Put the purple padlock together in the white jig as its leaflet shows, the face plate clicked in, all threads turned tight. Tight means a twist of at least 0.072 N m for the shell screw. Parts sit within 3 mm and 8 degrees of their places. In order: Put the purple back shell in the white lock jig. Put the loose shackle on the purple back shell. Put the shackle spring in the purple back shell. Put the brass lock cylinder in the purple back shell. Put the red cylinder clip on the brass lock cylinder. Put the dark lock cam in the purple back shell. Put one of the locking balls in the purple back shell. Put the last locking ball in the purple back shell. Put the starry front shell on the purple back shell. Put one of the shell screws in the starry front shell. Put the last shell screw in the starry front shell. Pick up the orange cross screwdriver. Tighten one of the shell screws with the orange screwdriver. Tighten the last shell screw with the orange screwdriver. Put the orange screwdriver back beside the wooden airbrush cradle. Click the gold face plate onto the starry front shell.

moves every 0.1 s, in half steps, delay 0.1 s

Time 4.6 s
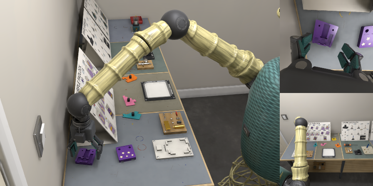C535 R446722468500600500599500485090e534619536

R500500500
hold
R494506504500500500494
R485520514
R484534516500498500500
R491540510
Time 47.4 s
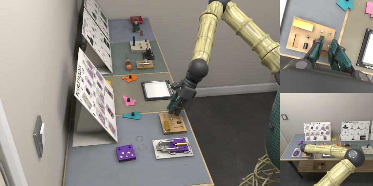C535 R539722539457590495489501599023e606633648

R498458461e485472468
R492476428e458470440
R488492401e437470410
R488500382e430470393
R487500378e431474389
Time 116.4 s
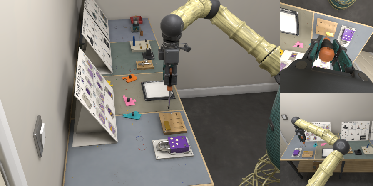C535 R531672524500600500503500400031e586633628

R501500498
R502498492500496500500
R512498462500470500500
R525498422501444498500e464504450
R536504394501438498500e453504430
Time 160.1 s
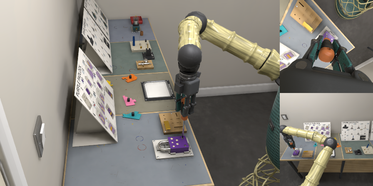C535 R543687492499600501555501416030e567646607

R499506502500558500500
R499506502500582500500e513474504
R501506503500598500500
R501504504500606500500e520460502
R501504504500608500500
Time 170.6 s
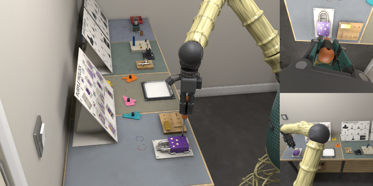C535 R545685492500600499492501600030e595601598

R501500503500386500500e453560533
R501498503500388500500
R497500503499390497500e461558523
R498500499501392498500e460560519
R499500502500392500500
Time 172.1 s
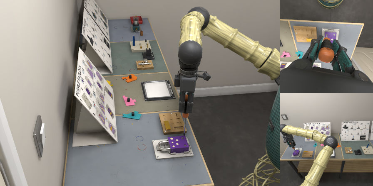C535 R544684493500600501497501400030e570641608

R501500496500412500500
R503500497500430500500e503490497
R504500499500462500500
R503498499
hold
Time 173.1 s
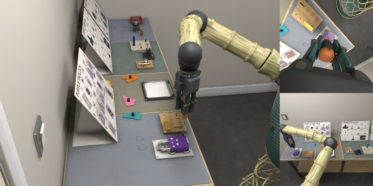C535 R543686492499600501554501416030e568645608

R500512500
R501512498
R501508498
hold
hold
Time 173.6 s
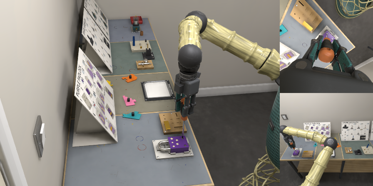C535 R543688492498600501554501416030e568646608

R501506498502528501500
R500506500502558501500e509478499
R500508500502582501500
R499506504500598500500e518464502
R501506504500606500500
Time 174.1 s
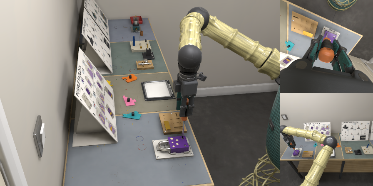C535 R543688492499600501500501400030e571639608

R501506503502608501500e521458499
R503506503502610501500
R499506502503608499500e523456493
R501506503503608499500e521460492
R501506503503610499500
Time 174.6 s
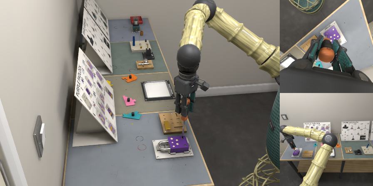C535 R543688493501600501415501447030e577627607

R506506500504608501500e530448486
R507506498504608501500
R504506499503608499500e531448481
R502506501501608496500e531452481
R504506501501610498500e533450477
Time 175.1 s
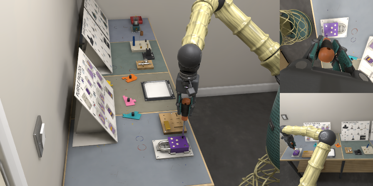C535 R544688493501600499410501544030e586613603

R505506497503610499500
R504506495503608499500e539444464
R504506495503608499500
R501506496501608498500e543446459
R501506498501608498500
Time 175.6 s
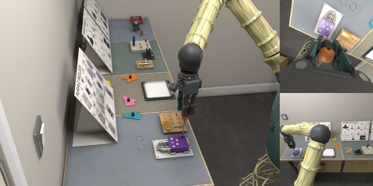C535 R545688492500600498491502600030e598597595

R499506497501608498500e549446446
R499506496503610499500e549446438
R499506496503610499500
R501506498502606501500e555450427
R499506496504592501500
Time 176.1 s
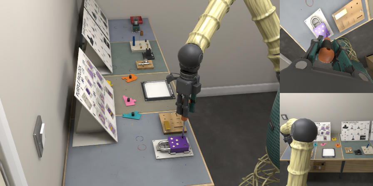C535 R544688491499600497574502567030e609585583

R496504499503572499500e537472443
R496496499503532499500
R500490500502494501500
R503486503499462502500e484510530
R504490501500438500500e467524550
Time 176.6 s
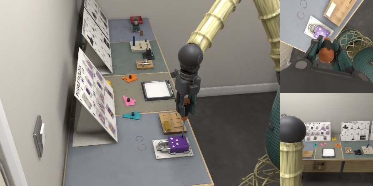C535 R544686491499600499589502545030e616580575

R500496500501412498500e451540562
R500500500501394498500
R503498505498388499500e440558567
R504498506498386499500
R499498504499386497500e442562555
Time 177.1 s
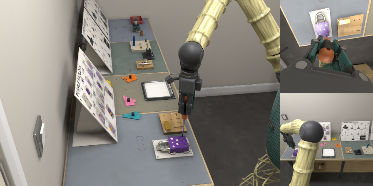C535 R545685492500600499524501597030e605590589

R498498499501386498500e443566547
R501500503500386500500
R503500503500386500500e455560534
R501498504498388499500
R496500499501390498500e457556522
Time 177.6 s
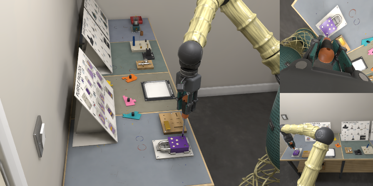C535 R545685493501600500419501558030e589610603

R498500499501392498500
R500500500500392500500e465552516
R499498502498390499500
R500498500500390500500e467552510
R499500497500390500500
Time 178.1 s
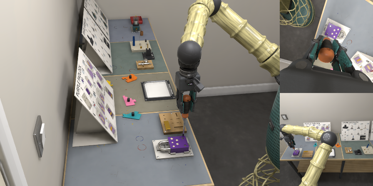C535 R544684493501600501409501460030e579625607

R499500497500390500500e471550505
R501498498500392500500
R501498498500392500500e474546502
R499498496501390498500
R499500497501390498500e477548501
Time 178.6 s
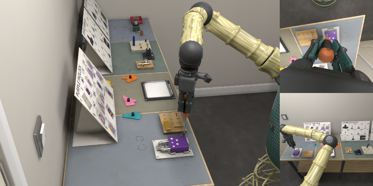C535 R544684493499600502489502401030e572637608

R502500501498398499500
R502500501498412499500e484538503
R503498499500436500500
R501500496502470501500
hold
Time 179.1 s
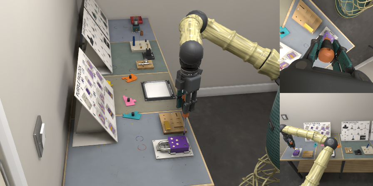C535 R544684493498600501554502416030e568645608

R501498498500500500500
hold
R499502497
R497506497499500502500
R493510496
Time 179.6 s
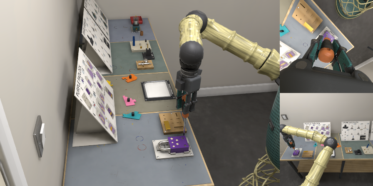C535 R544685492498600501554502416030e568645608

R495512496e494512498
R499514497
R500514500
R502510501
R500506500
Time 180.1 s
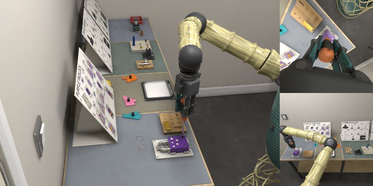C535 R543688492498600501554502416030e567647608

hold
hold
hold
R499506502500526500500
R499506502500558500500e508482501
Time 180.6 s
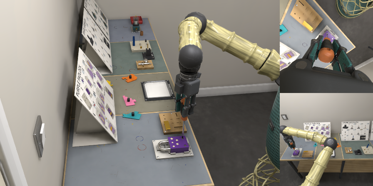C535 R543688492498600501548502412030e568646608

R500506500502582501500e511474499
R501506503502598501500e515464499
R501506503502606501500
R501506503502610501500e520458498
R501506503502608501500
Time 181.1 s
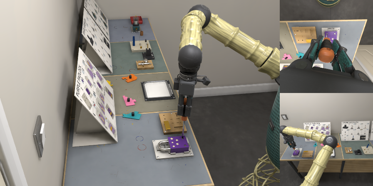C535 R543688493499600502470501405030e571638608

R499506502503608499500e523456495
R504506501502608501500e523458495
R505506504502608501500
R503506503503608499500e526452490
R504506501503610499500e526454485
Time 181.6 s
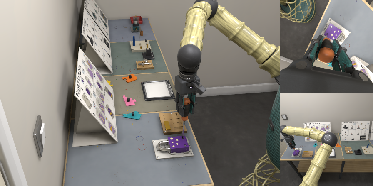C535 R544688493501600501403501475030e578626607

R504506499503610499500
R505506497503608499500e531448481
R505506497503608499500
R501506498501608496500e533448475
R505506497501608498500e533452475
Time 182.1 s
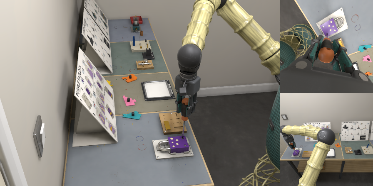C535 R544688493502600499435502576030e589609602

R504506495503608499500
R502506494503608499500e542444461
R501506496501608498500
R499506496501610498500e548444455
R501506498500610500500e548446448
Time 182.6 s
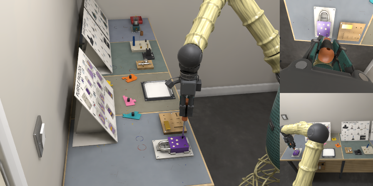C535 R545688492501600497521502598030e598597594

R497506495503608499500
R497506495503606499500e553446433
R499506497502592501500
R498504499502572501500e542466448
R500496500502532501500
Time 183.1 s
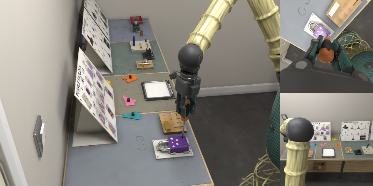C535 R544688491499600497593502536030e614582577

R500490500502494501500
R502486501502462501500e483514528
R504490501500438500500
R503496503498414499500
R499498502499394497500e442556563
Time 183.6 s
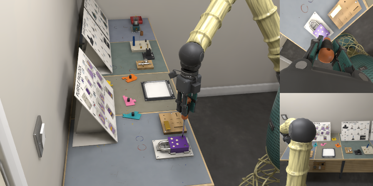C535 R545686491499600498577502564030e611584582

R502498501501386498500e435564563
R501500503500386500500
R503498505498386499500e447562546
R502498501501386498500e447564542
R497500501501386498500
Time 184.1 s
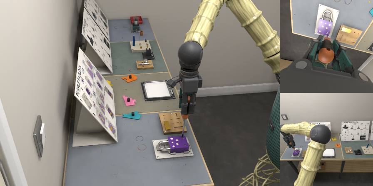C535 R545685492501600499481502598030e596600597

R497500501501386498500e453560527
R501498504498388499500
R499498504498390499500e462554519
R500498500500390500500e464554514
R498500499500390500500
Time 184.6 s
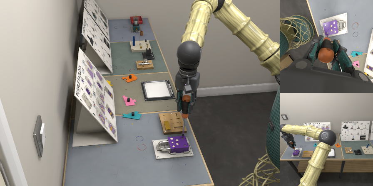C535 R544685493502600501402502520030e582619605

R500500500500390500500e468550508
R500498500500392500500
R498500499500392500500e471548505
R501498498500390500500
R501500498500390500500e474548502
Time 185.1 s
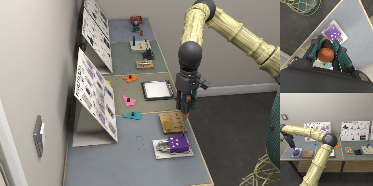C535 R544685493500600503433502426030e575632607

R499498496501390498500
R497500497501392498500e477546501
R501498496500394500500e478546503
R503498499500400500500
R503498499500412500500e485536501
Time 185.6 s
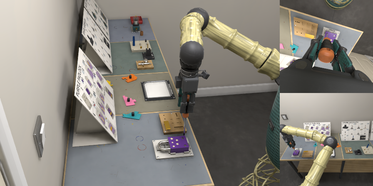C535 R544684493498600502527502404030e569643608

R503500497500434500500
R501500498500466500500
hold
hold
R500500500
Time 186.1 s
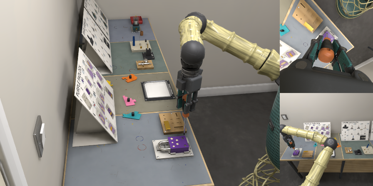C535 R544684492497600501555503416030e567647608

R498502499
R493506496
R492510493
R496514494
R499514497
R501514503497500501500
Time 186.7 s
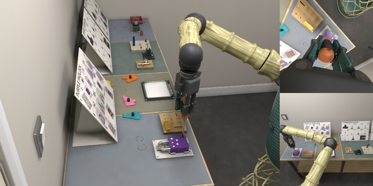C535 R543686492497600501554503416030e567648607

R501510503
R501506503
hold
hold
R499506497503528499500e499498497
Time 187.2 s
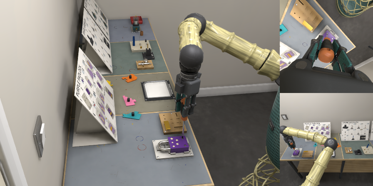C535 R543688492497600500554502416030e567649608

R500506500502558501500
R502506501502582501500e511472499
R501504504500598500500
R501504504500606500500e517462499
R499504504501608498500
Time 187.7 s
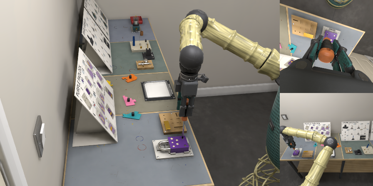C535 R543688493498600502490501401030e570641608

R501504503503608499500e519458494
R503504503502608501500e520458492
R504504499504606501500e521456492
R504504501503606499500
R504504501503608499500e525454489
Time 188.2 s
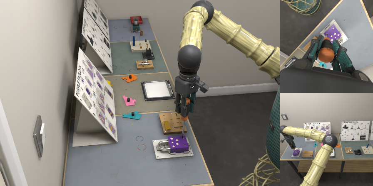C535 R544688493500600502410501457030e576629607

R504504501503608499500
R506504500503606499500e526452485
R503504499503606497500
R503504497503608497500e530452480
R506504496503608499500
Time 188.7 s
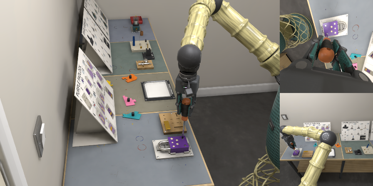C535 R544688493502600500416502554030e584615604

R506504496503606499500e535450478
R503504497501608498500
R501504496501608498500e538446472
R501504496501606498500
R501504496501606498500e545444460
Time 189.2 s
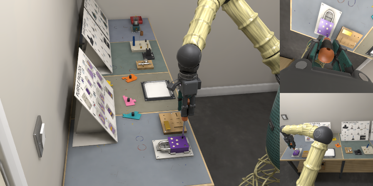C535 R545688492501600497502502600030e596600597

R500504494503608499500e547446452
R500506494503608499500
R501506496502604501500e553444441
R499506497502590501500
R497504501500570500500
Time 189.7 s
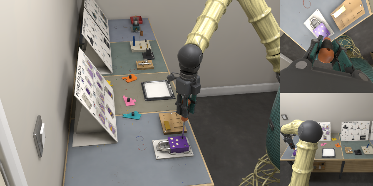C535 R545688491499600497585503553030e609586583

R501496498502532501500
R501488498502492501500e499502502
R503486499502460501500e478520529
R499490502501438498500e465532543
R499496504499412497500e452546552
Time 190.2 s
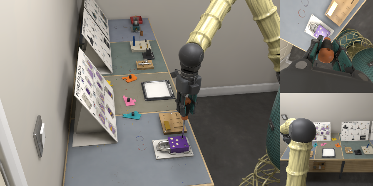C535 R545686491499600497589502546030e610585583

R503498503498394499500e444556557
R504498501500388500500e443560553
R503498503500386500500
R500500500501386498500e448564538
R499498504499386497500
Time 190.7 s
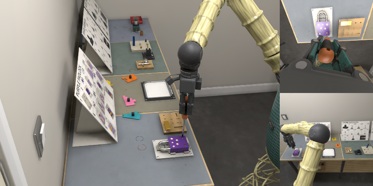C535 R545686492502600498502502600030e593603599

R500500506498386499500e453560527
R501498503500386500500e457558524
R500498500500388500500
R497500501500390500500e465552512
R499498502500390500500e465554512
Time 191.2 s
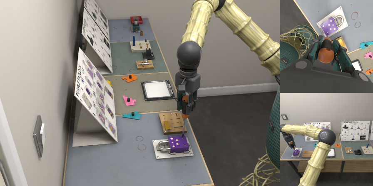C535 R545685493503600501419502558030e584616604

R499500502500392500500
R500500500500390500500e471548505
R501498498500390500500
R499498497500390500500e472548503
R497498497501392498500
